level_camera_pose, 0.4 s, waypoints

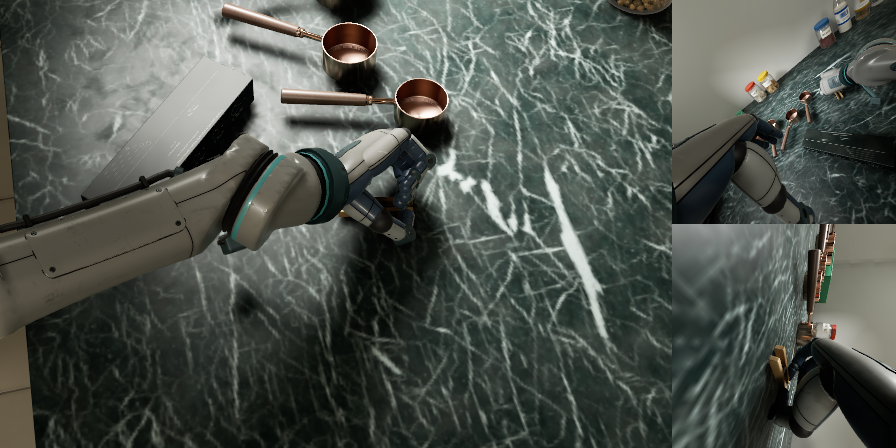R 106 778 537, 76 64 -14, 19 0 98, 0, tips 17 33 102, 20 58 101, 6 35 83, -8 31 75, -17 31 67. L -221 585 658, 0 100 0, -94 0 -34, 93, tips 15 10 122, 21 -103 119, 4 -105 123, -13 -106 119, -28 -102 98. Camera 779, 3 83 56, 100 -3 0
R527694384576564486519500598000t500500500i500500500m500500500r500500500l500500500 L445646415500600500406500466093t500500500i500500500m500500500r500500500l500500500

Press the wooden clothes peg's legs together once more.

R527695384576564486519500598000t502516493i501488495m500498494r500498494l502498494
